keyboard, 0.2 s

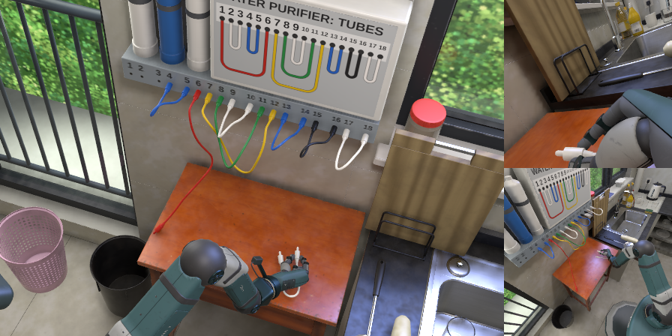R 200 1602 970, 17 41 89, 98 0 -19, 4, tips 15 33 125, 16 58 126, 7 45 63. Base. Camera 1649, 3 78 63, 100 -4 0

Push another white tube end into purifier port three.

> a12 r20 w3 k2 q2 l4 x4
